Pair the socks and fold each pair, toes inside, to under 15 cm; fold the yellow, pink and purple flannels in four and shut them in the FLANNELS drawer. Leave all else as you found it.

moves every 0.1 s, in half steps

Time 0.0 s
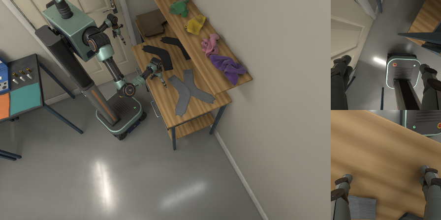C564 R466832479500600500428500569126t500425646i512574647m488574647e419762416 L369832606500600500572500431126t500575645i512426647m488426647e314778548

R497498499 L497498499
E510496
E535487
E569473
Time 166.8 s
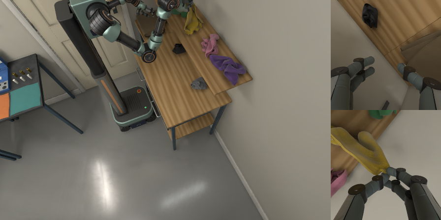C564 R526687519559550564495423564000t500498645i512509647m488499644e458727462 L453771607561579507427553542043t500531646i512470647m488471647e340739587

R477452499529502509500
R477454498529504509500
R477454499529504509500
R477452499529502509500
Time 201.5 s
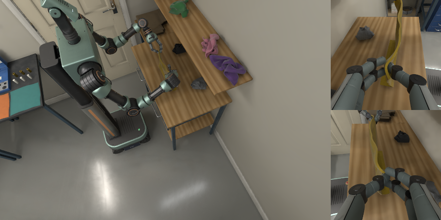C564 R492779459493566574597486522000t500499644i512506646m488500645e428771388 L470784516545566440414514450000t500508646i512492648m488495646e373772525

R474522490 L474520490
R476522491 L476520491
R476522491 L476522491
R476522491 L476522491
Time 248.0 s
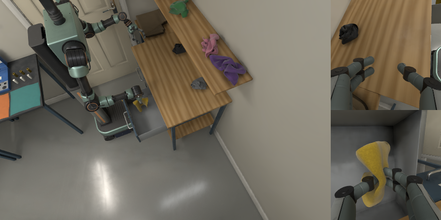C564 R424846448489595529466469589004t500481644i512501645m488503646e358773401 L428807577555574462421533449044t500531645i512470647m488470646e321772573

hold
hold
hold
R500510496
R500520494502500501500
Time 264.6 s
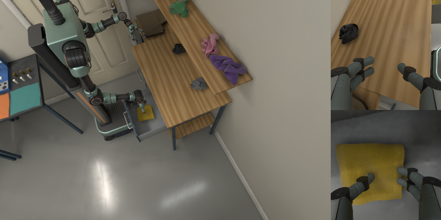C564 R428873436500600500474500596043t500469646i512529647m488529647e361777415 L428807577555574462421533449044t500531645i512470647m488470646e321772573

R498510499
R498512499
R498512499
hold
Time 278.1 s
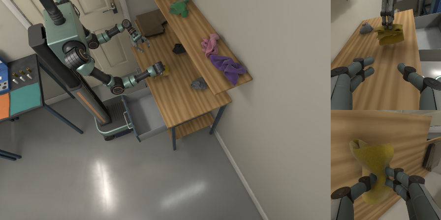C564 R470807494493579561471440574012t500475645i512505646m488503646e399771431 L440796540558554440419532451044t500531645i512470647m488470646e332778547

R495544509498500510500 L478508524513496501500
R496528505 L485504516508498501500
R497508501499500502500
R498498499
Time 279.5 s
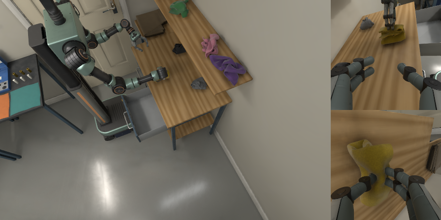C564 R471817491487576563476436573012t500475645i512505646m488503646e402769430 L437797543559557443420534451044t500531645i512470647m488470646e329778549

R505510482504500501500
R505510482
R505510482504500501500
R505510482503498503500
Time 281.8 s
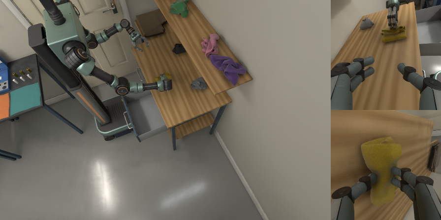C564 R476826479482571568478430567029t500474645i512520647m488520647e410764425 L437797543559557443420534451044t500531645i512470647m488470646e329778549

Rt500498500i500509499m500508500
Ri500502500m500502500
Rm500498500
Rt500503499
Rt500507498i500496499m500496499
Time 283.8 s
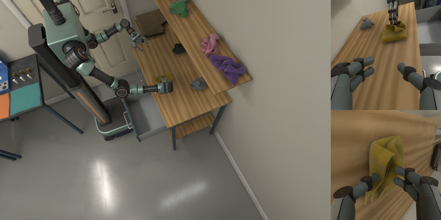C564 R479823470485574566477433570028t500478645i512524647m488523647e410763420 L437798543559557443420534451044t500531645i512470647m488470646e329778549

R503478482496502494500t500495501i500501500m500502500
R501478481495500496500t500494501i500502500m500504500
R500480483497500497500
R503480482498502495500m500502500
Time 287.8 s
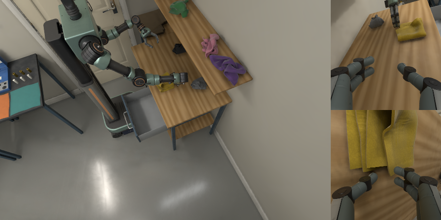C564 R497828480469581550458441569031t500475645i512523647m488523646e439758437 L459797551559557443420534451044t500531645i512470647m488470646e351778557

hold
hold
hold
R492498510
R486498518
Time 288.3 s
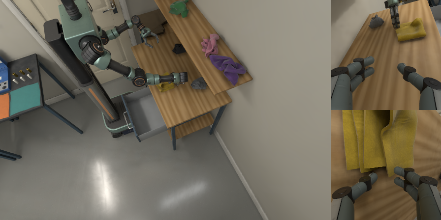C564 R496828481470581550458441569031t500475645i512523647m488523646e439758438 L459797551559557443420534451044t500531645i512470647m488470646e351778557

R482500523
R482500523
R484498526
R481498527
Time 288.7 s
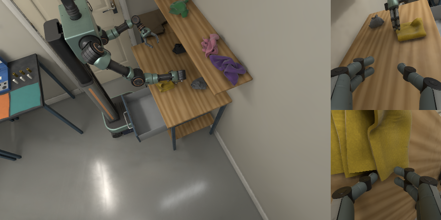C564 R493829486470581550458441569031t500475645i512523647m488523646e436761440 L459797552559557443420534451044t500531645i512470647m488470646e351778557

R481498527
R484498524
R489498517
hold
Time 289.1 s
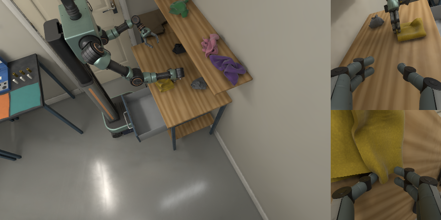C564 R491829491470581550458441569031t500475645i512523647m488523646e433763442 L459797552559557443420534451044t500531645i512470647m488470646e351778557

hold
hold
Rt500505500i500495500m500495500
hold
Rt500505500i500495500m500495500
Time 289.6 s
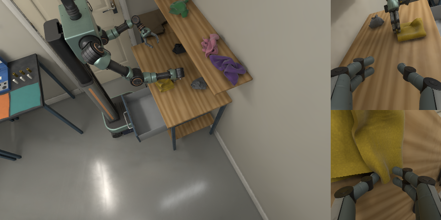C564 R491829491470581550458441569023t500479645i512519647m488520647e433763442 L459797552559557443420534451044t500531645i512470647m488470646e351778557

Rt500505500i500495500m500495500
Rt500505500i500495500m500495500
Rt500505500i500495500m500495500
Rt500505500i500495500m500495500
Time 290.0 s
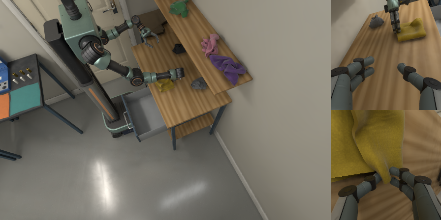C564 R491829491470581550458441569012t500485645i512514647m488514647e433763442 L459797552559557443420534451044t500531645i512470647m488470646e351778557

Rt500505500i500495500m500495500
Rt500505500i500494500m500495500
Rt500505500i500494500m500495500
Rt500505500i500494500m500495500
Rt500505500i500493499m500494500
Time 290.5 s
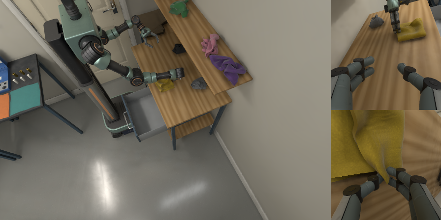C564 R491829491470581550458441569001t500490646i512509648m488508647e433763442 L459797552559557443420534451044t500531645i512470647m488470646e351778557

Rt500506500i500492499m500494500
Rt500502499i500492498m500493499
Rt500508497i500492497m500493497
Rt500517492i500485493m500487494
Rt500525487i500480490m500482491
Rt500527485i500478488m500480489
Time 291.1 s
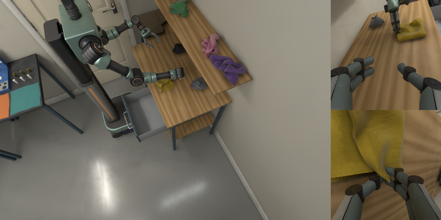C564 R491829491470581550459441569000t500493646i512507648m488499645e433763442 L459797552559557443420534451044t500531645i512470647m488470646e351778557

Rm500481490
Rm500490494
Ri500478489
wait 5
R499492491500504500500
R500488483500508500500
R500486478500508500500
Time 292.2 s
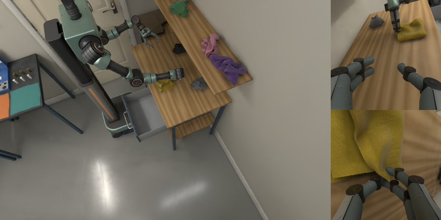C564 R491827489471581551461441571000t500494646i512507648m488496643e432764440 L459798552559557443420534451044t500531645i512470647m488470646e351778557

R498486478500508500500
R498490478500510500500
R499494476500512500500
R496496477500514500500
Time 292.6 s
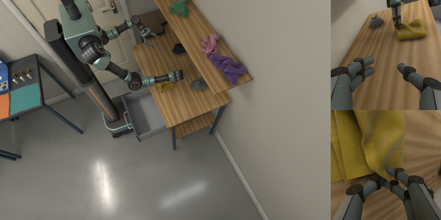C564 R491826484474581553466441573000t500494646i512507648m488496643e430765435 L459797552559557443420534451044t500531645i512470647m488470646e351778557

R497496475500514500500
R497498475500512500500
R496498477501512498500
R497498486
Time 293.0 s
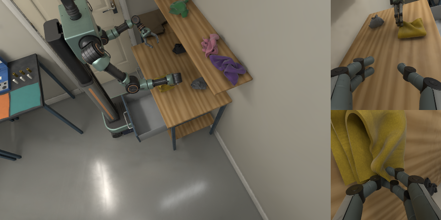C564 R491826479480581555473441576000t500494646i512507648m488496643e426767429 L459797551559557443420534451044t500531645i512470647m488470646e351778557

hold
hold
hold
hold
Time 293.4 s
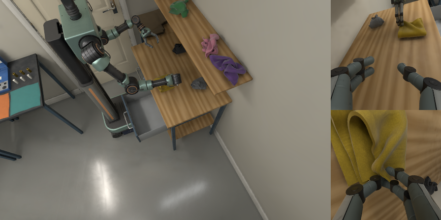C564 R491826479481581556473441576000t500494646i512507648m488496643e425767428 L459798552559557443420534451044t500531645i512470647m488470646e351778557

hold
R502494501t500523487m500491495
R506492502t500514491i500487492m500499498
R508494501t500496497i500503497m500512501
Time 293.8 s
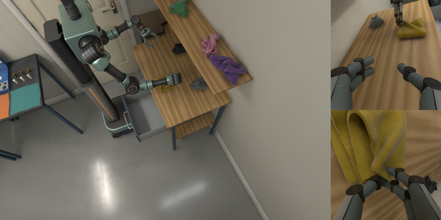C564 R492825479481581556473441576000t500494645i512508648m488498643e426767429 L459797551559557443420534451044t500531645i512470647m488470646e351778557

R506494500t500487499i500514498m500519502
R504494500t500483501i500516500m500526504
R503494499t500482501i500516500m500521503
R503496497t500491501i500507500m500511501
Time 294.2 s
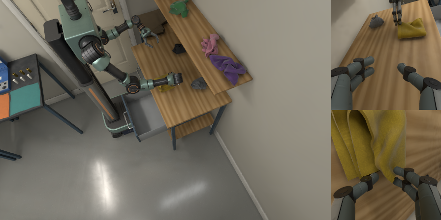C564 R494824479481581556473441576030t500476645i512524646m488522646e427766429 L459797551559557443420534451044t500531645i512470647m488470646e351778557

R506496496t500497500i500501500
R514492491t500501500
R522486483
R525484475i500499500
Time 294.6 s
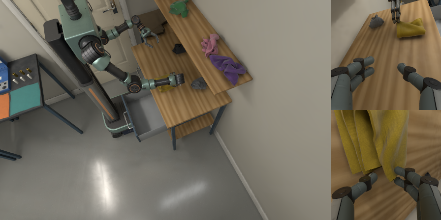C564 R497823476481581556473441576032t500475645i512524647m488524646e430764429 L459797552559557443420534451044t500531645i512470647m488470646e351778557

R521484474498500499500
R493476469494502498500
R462464464490502494500
R442458461488500491500
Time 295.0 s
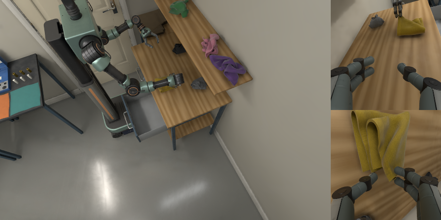C564 R495817469484584551472446580031t500475645i512524647m488524646e428765423 L459798552559557443420534451044t500531645i512470647m488470646e351778557

R443460465488500491500
R465474480
R486490492
hold
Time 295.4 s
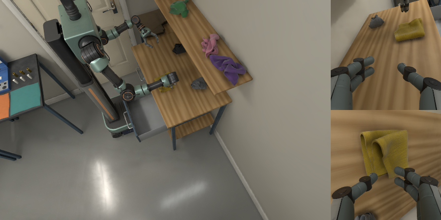C564 R488813465486587548471450582031t500475645i512524647m488524646e420767415 L459797551559557443420534451044t500531645i512470647m488470646e351778557

hold
hold
hold
R496496500
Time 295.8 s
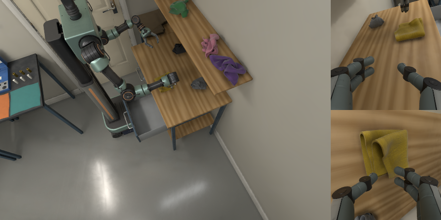C564 R489813465486586548471450581031t500475645i512524647m488524646e420767415 L459797551559557443420534451044t500531645i512470647m488470646e351778557

hold
hold
hold
hold
hold
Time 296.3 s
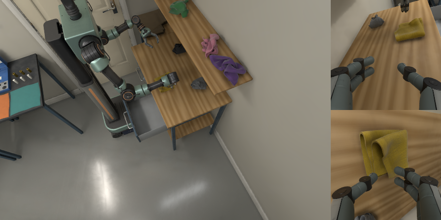C564 R489813465486586548471450581031t500475645i512524647m488524646e420767415 L459797551559557443420534451044t500531645i512470647m488470646e351778557

R478516500499494502500
R460534497499488502500
R449546498499484504500
R453542499497486501500
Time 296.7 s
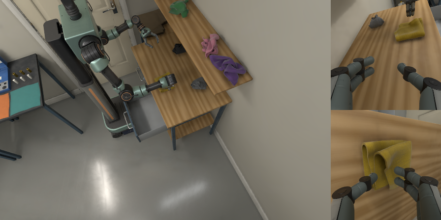C564 R481820465480586546465450579031t500475645i512524647m488524646e417769415 L459797551559557443420534451044t500531645i512470647m488470646e351778557

R466532506499490502500
R480518512500492500500
R487512516500494500500
R487510516500496500500
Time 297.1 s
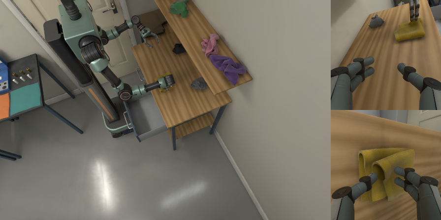C564 R477825467478587545461450577031t500475645i512524647m488524646e414771418 L459798551559557443420534451044t500531645i512470647m488470646e351778557

R486506518
R488500521
R488496521
R489498524
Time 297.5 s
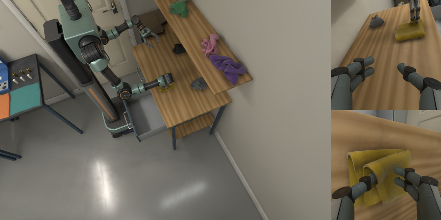C564 R475826472477587545461450577031t500475645i512524647m488524646e412772421 L459797551559557443420534451044t500531645i512470647m488470646e351778557

R489498524
R489496522
R493498512
hold
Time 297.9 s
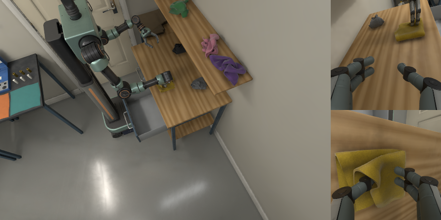C564 R473826475477587545461450577031t500475645i512524647m488524646e411773424 L459797552559557443420534451044t500531645i512470647m488470646e351778557

hold
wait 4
R500498500
hold
hold
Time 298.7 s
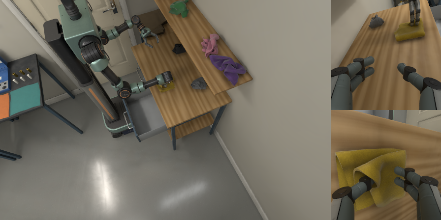C564 R474826475477586545461450577031t500475645i512524647m488524646e411773424 L459797551559557443420534451044t500531645i512470647m488470646e351778557

hold
R498498499t500504500i500495500m500496500
R501498498
R501498496t500504500i500495500m500496500
R500498496t500504500i500495500m500496500
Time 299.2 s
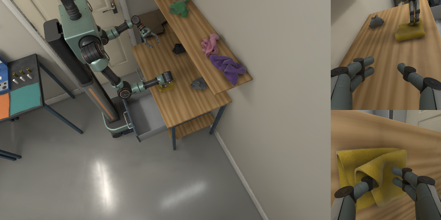C564 R474826475477586545461450577023t500480645i512519647m488520646e411773424 L459797552559557443420534451044t500531645i512470647m488470646e351778557

R500498496t500504500i500495500m500496500
R500498496t500504500i500495500m500496500
R500498496t500504500i500495500m500496500
Rt500504500i500495500m500496500
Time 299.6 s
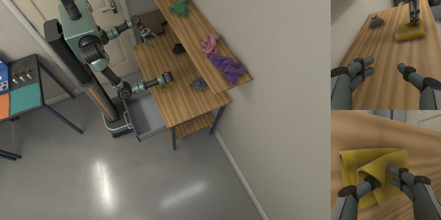C564 R474826474477586545461450577012t500485645i512513647m488515646e412773423 L459797551559557443420534451044t500531645i512470647m488470646e351778557

R499498497t500504500i500495500m500496500
R500498496t500504500i500495500m500496500
R500498496t500504500i500495500m500496500
R500498496t500504500i500495500m500496500
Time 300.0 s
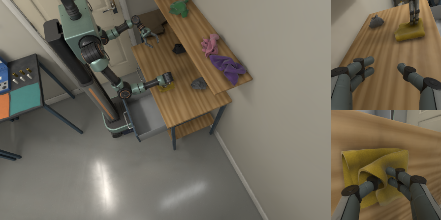C564 R474826473477586545461450577003t500489645i512507647m488511646e412773423 L459797551559557443420534451044t500531645i512470647m488470646e351778557

Rt500504500i500495500m500496500
Rt500504500i500494499m500495500
Rt500505500i500494499m500495500
Rt500506500m500495500
Rt500501499m500494500
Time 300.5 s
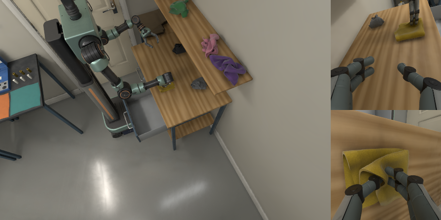C564 R475826473477586545461450577000t500491647i512506649m488507648e412773422 L459797552559557443420534451044t500531645i512470647m488470646e351778557

Ri500496498m500493499
Rt500513494i500489495m500491496
Rt500522490i500484492m500487493
Rt500528485i500479489m500482489
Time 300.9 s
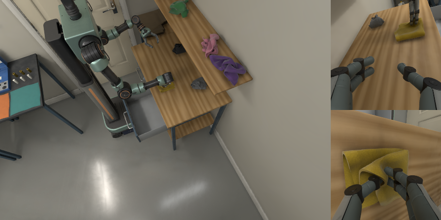C564 R475826473477586545461450577000t500492646i512504648m488505647e412773422 L459797551559557443420534451044t500531645i512470647m488470646e351778557

Rm500482490
hold
R496498499500502500500t500525486
R492498493500510500500
R486496486498516499500
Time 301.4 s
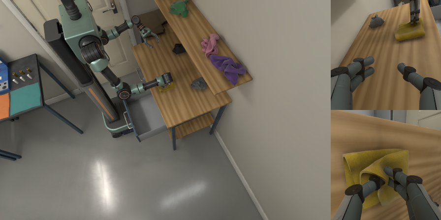C564 R474826472479587546464450579000t500492646i512504648m488505647e411773421 L459798552559557443420534451044t500531645i512470647m488470646e351778557

R485494483500518500500
R485494483500518500500
R484496485500518500500
R484498487500518500500
